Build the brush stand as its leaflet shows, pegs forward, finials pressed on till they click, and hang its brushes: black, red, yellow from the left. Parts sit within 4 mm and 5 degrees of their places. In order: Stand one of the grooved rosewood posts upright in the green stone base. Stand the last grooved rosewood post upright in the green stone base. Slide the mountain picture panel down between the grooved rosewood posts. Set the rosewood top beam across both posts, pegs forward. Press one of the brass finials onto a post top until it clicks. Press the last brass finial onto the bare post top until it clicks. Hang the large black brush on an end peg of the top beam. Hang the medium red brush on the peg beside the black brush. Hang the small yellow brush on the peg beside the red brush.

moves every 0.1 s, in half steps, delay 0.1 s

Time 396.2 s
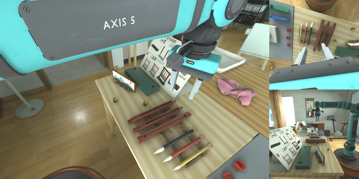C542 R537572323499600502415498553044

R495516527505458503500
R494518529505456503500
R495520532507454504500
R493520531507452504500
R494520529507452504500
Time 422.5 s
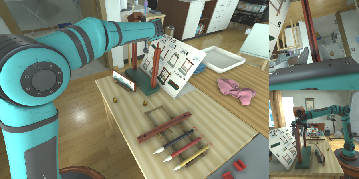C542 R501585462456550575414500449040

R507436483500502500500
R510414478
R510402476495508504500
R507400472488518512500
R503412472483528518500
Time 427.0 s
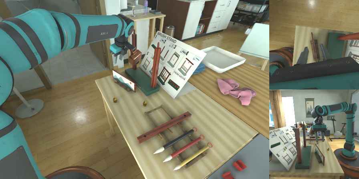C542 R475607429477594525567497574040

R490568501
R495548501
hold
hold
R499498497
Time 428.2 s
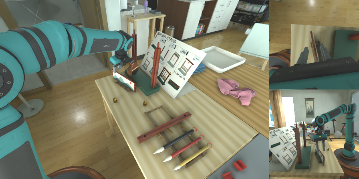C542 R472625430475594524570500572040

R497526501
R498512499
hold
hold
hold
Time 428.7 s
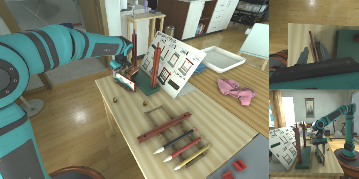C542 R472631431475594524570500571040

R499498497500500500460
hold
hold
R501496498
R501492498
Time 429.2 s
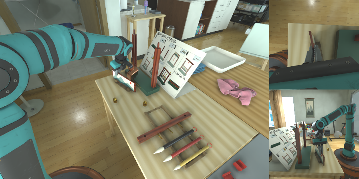C542 R472631431475594524570500571005

R501474498
R501450498
R504424500
R509406505501502498500
R517392510499504497500
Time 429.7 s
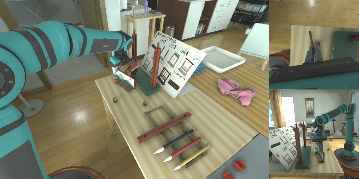C542 R472620432475594524570500571005

R526380515499506497500
R534376520499508497500
R539376525501508498500
R542376527501510498500
R544376528501510498500
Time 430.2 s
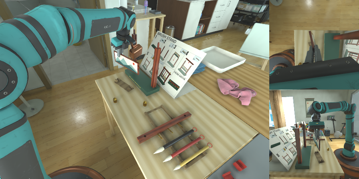C542 R480594436479594525574499567005

R546378527500510500500
R549380527500510500500
R550380525500512500500
R553380524500512500500
R553380524500512500500
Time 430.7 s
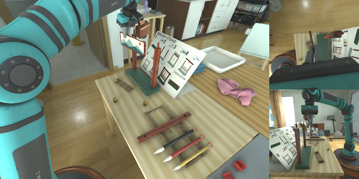C542 R491567443482595526580499560005

R556382524500510500500
R559386518501510503500
R561394515502512504500
R561424511502512504500
R557458506502510504500
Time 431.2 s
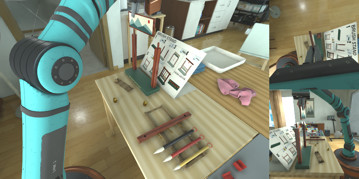C542 R502545447483594528584500554005

R540500503
R521524501
R505526499
hold
R500502496
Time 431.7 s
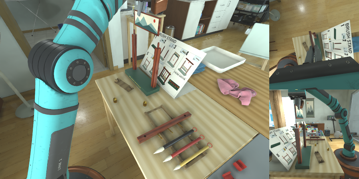C542 R509546448482594529586501551005

hold
hold
R499514497
R499532497
R499546497
R500546496
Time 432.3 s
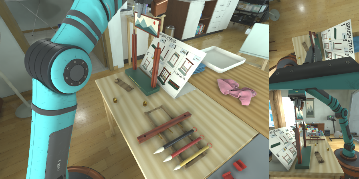C542 R509549448482594529586501551005

R500542496
R499532497501502498500
R499524497
R499518497
R499516497
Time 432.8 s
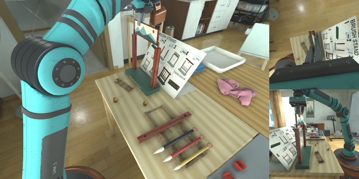C542 R509558447483594530586500550005

R499514497
R499508497
hold
hold
hold
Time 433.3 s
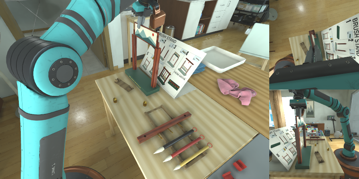C542 R509561448483594530586500550005

R499518497
R499542497
R499574497
R500594496
R500610496
R500618496
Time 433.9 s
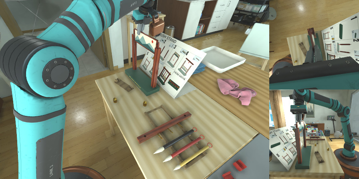C542 R509575448483594530586500550005

R499620497
R499616497
R499606497
R499592497
R499572497
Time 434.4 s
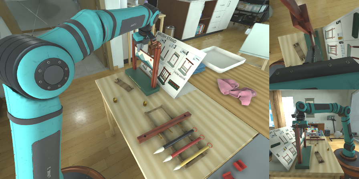C542 R509601448483594530586500550005

R499552497
R499534497
R500522496
hold
hold
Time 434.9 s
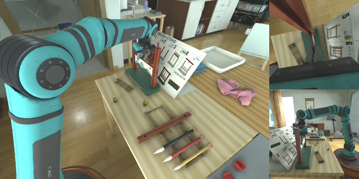C542 R509612448483594530586500550005

hold
hold
R500500500500500500540
R500500500500500500540
R499498497500500500529
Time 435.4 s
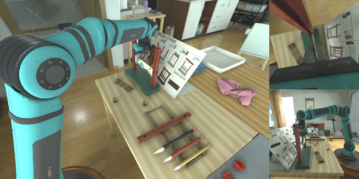C542 R509612448483594530586500550039

R499496497
hold
hold
R499486497
R499464497
R499436497
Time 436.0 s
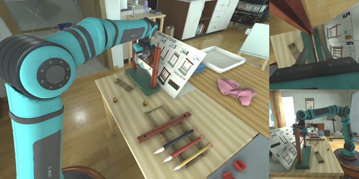C542 R509611447483594530586500550046

R501412498
R499394497
R499380497500498500500
R500372493499494497500
R501368487500490493500
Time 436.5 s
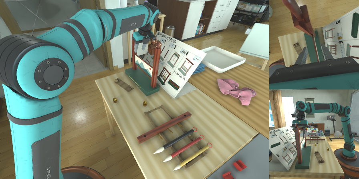C542 R509593447483594530586500551046

R508374470500482488500
R518386446500472484500
R532406419501466482500
R542428402501462479500
R546450390501460479500
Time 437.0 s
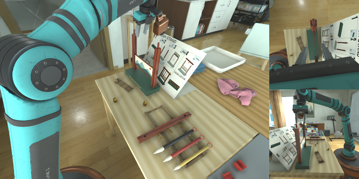C542 R513566437488596527575491566046

R550466383499458478500
R552478380498458480500
R553488375498460480500
R551500374495460481500
R548512375495458481500
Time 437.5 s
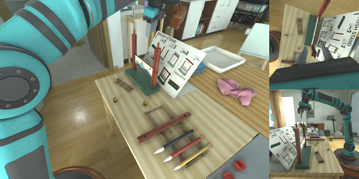C542 R523560414494597524551483584046

R546526379495458481500
R544538382494458483500
R539550383492458482500
R537562387491458483500
R532570391490460485500
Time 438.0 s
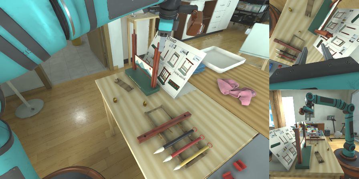C542 R533567387500598519519481596046

R530576394490460485500
R528580398489460487500
R524584400489460487500
R522590404489462487500
R522594408491464488500
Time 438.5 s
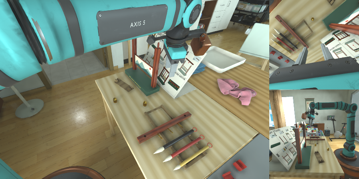C542 R540584364506599513487488598046

R518600415490466489500
R518604422489468491500
R515608432491472492500
R514612445492476493500
R510610459494484494500
